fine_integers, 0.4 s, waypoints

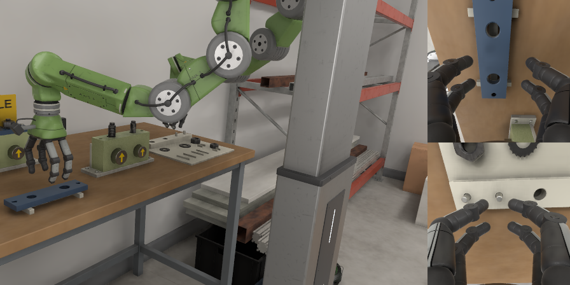R 624 -288 66, 0 0 -100, -1 100 0, 25, tips 19 -21 146, 18 20 146, -18 20 147, -18 -21 147. L 436 414 68, 0 0 -100, 100 0 0, 70, tips 18 44 147, 18 -42 147, -18 -42 147, -18 43 147. Base. Camera -428 957 426, 54 -80 -25, -81 -58 9
62350,-28790,6619,-178,31384,60,2505,1856,-2057,14621,1842,2048,14599,-1842,2043,14674,-1842,-2080,14660,43605,41397,6819,22161,22250,-32,7005,1842,4357,14707,1842,-4248,14686,-1842,-4248,14686,-1842,4257,14684,0,0,0

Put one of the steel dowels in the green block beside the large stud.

62501,-28688,3743,-167,31451,-46,2548,1860,-2076,14626,1842,2069,14584,-1842,2072,14682,-1842,-2088,14655,43651,41367,6810,22165,22251,-38,7028,1842,4340,14707,1842,-4284,14687,-1842,-4284,14687,-1842,4293,14685,18,1,-1
